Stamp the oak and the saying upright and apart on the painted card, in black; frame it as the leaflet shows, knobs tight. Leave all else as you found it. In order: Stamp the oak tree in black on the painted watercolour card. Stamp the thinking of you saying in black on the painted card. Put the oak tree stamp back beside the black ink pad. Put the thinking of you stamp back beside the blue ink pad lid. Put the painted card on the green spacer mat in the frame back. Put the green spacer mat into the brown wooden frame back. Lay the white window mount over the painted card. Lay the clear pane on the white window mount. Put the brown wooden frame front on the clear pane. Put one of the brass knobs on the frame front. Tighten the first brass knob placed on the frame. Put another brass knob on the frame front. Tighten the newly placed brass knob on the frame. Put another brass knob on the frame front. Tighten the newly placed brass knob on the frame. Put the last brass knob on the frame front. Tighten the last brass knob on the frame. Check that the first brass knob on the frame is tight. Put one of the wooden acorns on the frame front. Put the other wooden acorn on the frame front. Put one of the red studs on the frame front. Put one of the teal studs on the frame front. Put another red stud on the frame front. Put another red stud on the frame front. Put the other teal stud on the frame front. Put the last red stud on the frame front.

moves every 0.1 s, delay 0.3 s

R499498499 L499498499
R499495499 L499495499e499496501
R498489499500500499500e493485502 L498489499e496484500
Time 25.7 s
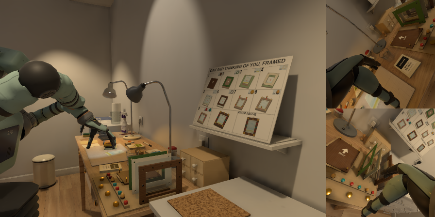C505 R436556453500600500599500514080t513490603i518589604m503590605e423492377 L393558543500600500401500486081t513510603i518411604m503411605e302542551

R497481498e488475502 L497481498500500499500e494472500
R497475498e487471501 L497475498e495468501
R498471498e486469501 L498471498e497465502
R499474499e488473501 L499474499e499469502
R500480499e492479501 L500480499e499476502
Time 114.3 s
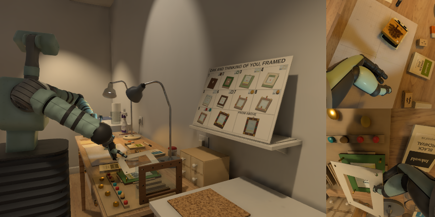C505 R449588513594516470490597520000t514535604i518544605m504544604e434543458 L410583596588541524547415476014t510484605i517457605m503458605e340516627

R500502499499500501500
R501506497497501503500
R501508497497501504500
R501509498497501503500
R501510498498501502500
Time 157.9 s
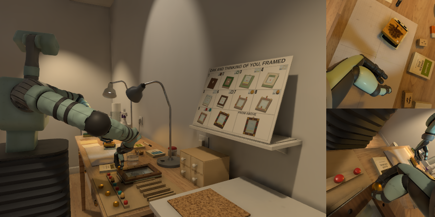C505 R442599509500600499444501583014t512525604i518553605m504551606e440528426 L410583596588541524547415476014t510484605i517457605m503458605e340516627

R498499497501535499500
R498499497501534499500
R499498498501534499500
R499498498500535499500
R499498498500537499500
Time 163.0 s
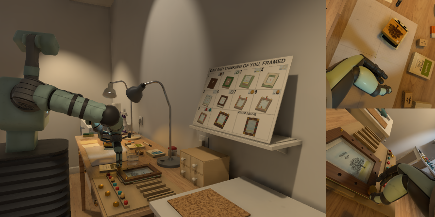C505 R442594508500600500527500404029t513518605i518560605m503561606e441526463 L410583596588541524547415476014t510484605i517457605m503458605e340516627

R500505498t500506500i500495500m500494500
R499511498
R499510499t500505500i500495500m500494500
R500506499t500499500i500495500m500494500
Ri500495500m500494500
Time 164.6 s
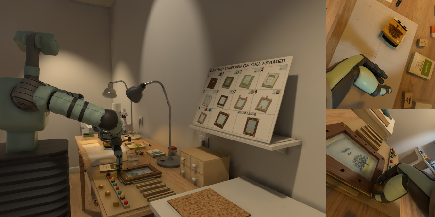C505 R442599508500600500520500402015t513523604i518551605m503551605e440530464 L410583596588541524547415476014t510484605i517457605m503458605e340516627

R499498499501553500500t501516496i499491497m501494498
R500498499501553500500t501516495
R500498499501553500500
R499498499501553500500t502516495m500493497
R499499498501553500500
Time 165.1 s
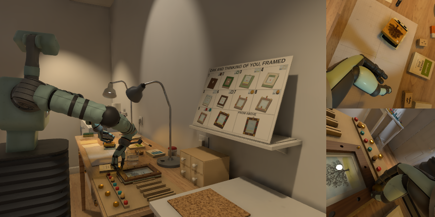C505 R441599508501600500429500429015t512523604i517550605m504551606e442527461 L410583597588541524547415476014t510484605i517457605m503458605e340516627

R500498498501553500500
R500498499501553500500
R500499499501553500500e495500456
R500499498501552500500
R500499498501551499500
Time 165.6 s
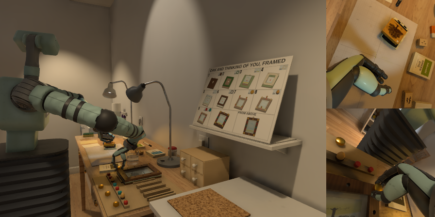C505 R441600508500600499403501524015t513524604i517551605m503551606e442530440 L410583596588541524547415476014t510484605i517457605m503458605e340516627

R501499498501547499500
R501499498501542499500t501514496i500489496
R500499498501539499500
R499499498501536500500
R498499498501534500500
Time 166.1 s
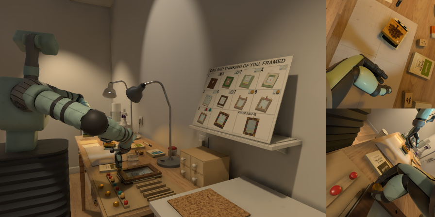C505 R442600508500600499465501594014t513524604i517552605m503552606e439525422 L410583597588541524547415476014t510484605i517457605m503458605e340516627

R498498499500534499500
R499498499500535499500
R500498498500536498500
R500498499500540498500
R500498499500545499500
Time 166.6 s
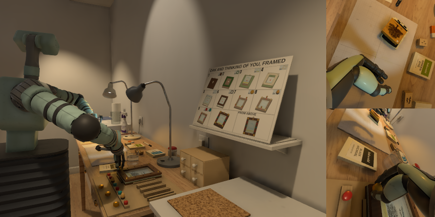C505 R442600509499600500532501595014t513524604i519550605m503552606e432535416 L410583596588541524547415476014t510484605i517457605m503458605e340516627

R500498499500549499500
R500498499499551498500
R500498499499551498500
R499498499499548498500
R499498498499530499500e470526533
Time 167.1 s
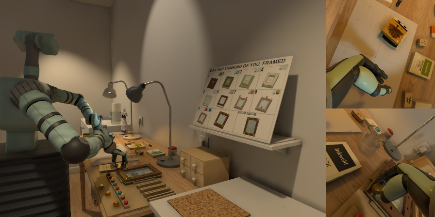C505 R442600509499600501592501538014t513524604i519550605m503551606e419558426 L410583596588541524547415476014t510484605i517457605m503458605e340516627

R498498498499510499500
Rt502513496i499493497
Rt502515496i499492497
Rt502512497i499493498m500494498
R499497499t500505499i499497499m500498499
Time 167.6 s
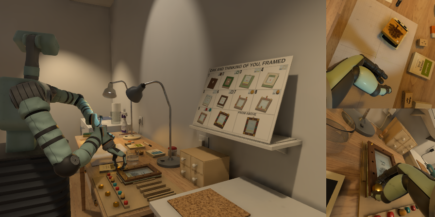C505 R442600508500600501599500483014t512524604i519550605m503551606e407570439 L410583597588541524547415476014t510484605i517457605m503458605e340516627

R500497499t499499500i500499500m500501500
R500496499t499498500i500501500m500501500
R500495499t500498500i500501500m500502500
R499491498500492500500t500498500i500502500m500502500
R499488498500481500500t500496500i500506500m500506500
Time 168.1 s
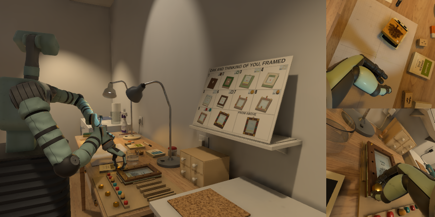C505 R442599508500600500599500483017t512522605i518551605m503552606e407570439 L410583596588541524547415476014t510484605i517457605m503458605e340516627

R499490499500466500500t500496500i500508500m500507500
R500493499500452500500t500498500i499506500e545451455
R500496499500446501500t501500500e539445456
R499498498500445501500t500501500e529448464
R498498499501445501500
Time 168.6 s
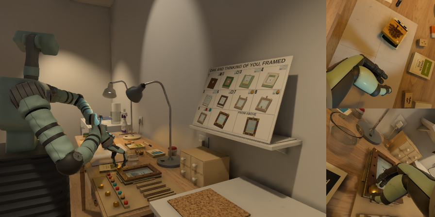C505 R442596508501600499597499523028t512518605i519559606m503559606e420558426 L410583597588541524547415476014t510484605i517457605m503458605e340516627

R498498499501445502500
R499497499501447501500
R501497499501451501500
R502498499500453501500
R502498499500454501500
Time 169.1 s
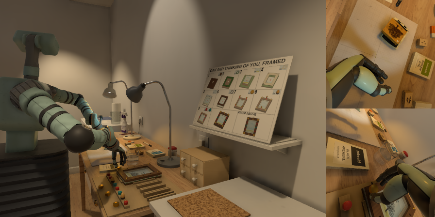C505 R441596508501600499529501596029t512518605i518560606m503561606e434531415 L410583596588541524547415476014t510484605i517457605m503458605e340516627

R500497500501451501500
R499497501501447501500
R498497501500446501500
R498498500499445501500
R499498500499445500500
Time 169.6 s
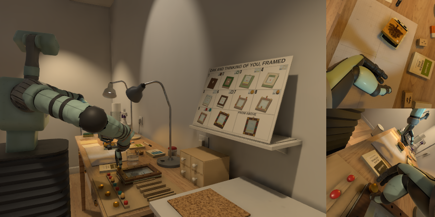C505 R442595507501600500440501580029t512518605i518560606m503561606e441526427 L410583596588541524547415476014t510484605i517457605m503458605e340516627

R499498500499445500500
R499498500499445500500
R500498500499445499500
R500499499499445499500
R499499499499445499500
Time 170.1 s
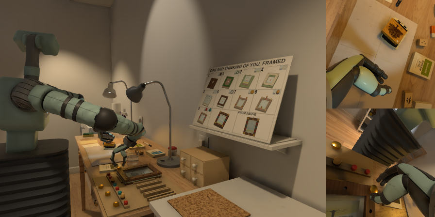C505 R442595507500600501401500488029t512518605i518560606m503561606e443527451 L410583596588541524547415476014t510484605i517457605m503458605e340516627

R499498500499445499500
R500498500499445500500
R500499500499445500500
R500499500500446499500e499502500
R499498500500462499500
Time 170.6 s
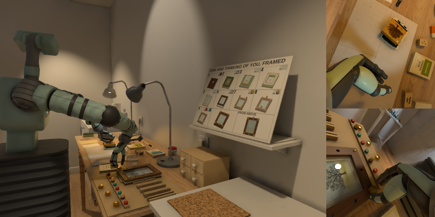C505 R442595508500600501461501408029t512518605i518560606m503561606e441526463 L410583597588541524547415476014t510484605i517457605m503458605e340516627

R499498499500485499500e501498500
R500499499500497500500
hold
R499499499t500502500i500498500m501497500
R499503498t500506500i500494500m501494500
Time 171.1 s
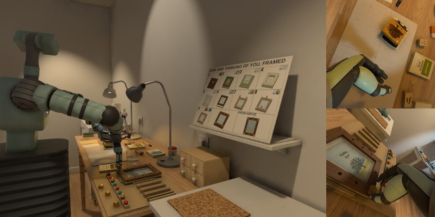C505 R442595508501600500526500403029t512518605i518560606m503561606e442526463 L410583596588541524547415476014t510484605i517457605m503458605e340516627

R499509498m500494500
R499510498t500505500i500494500m500494499
R499506499500500500500t500499500i500494500m500494499
R499503499i500494500m500494500
Rt500501500i500499500m500495500
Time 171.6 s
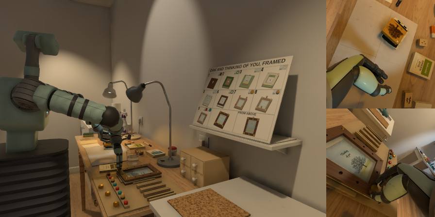C505 R442598508500600500526500403020t512522605i518555606m503555606e441529463 L410583596588541524547415476014t510484605i517457605m503458605e340516627

Rt501507498i500496498m500500499
R500499499t501514497i500493497m500499498
Rt502519495i499489496m500497498
Rt502518495m500496498
Ri499489496
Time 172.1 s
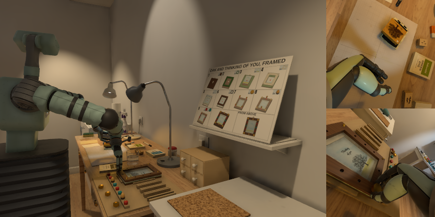C505 R442599508500600500526500403017t512522605i518552605m503551605e440530463 L410583596588541524547415476014t510484605i517457605m503458605e340516627

R499498498500501500500i500488496
R499498498500516500500
R500498498500538500500
R500498498500551500500
R499498499500554500500
